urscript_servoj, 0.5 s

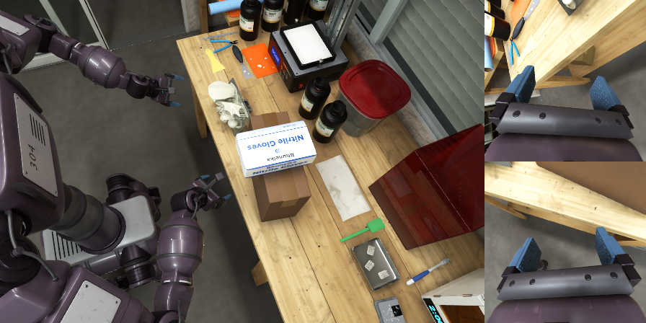R joints 29 39 -66 107 6 -54 56, 500 -83 860, 62 29 -73, 44 -90 2, 94. L joints 6 57 -45 106 -14 -43 25, 492 372 844, 80 8 -60, -45 -59 -67, 94. Torso joints 326. Camera 415 -428 1898, 18 36 -91, 93 -36 5
servoj([0.5118, 0.6802, -1.1482, 1.8723, 0.1001, -0.9399, 0.9778]) # right
rq_move(1) # right
servoj([0.0962, 1.0021, -0.7778, 1.8461, -0.2391, -0.7581, 0.4400]) # left
rq_move(0) # left
set_torso([0.326])

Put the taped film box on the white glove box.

servoj([0.5319, 0.6694, -1.1451, 1.8726, 0.1577, -0.9646, 0.9703]) # right
servoj([0.1108, 1.0341, -0.7868, 1.8433, -0.1875, -0.7337, 0.4213]) # left
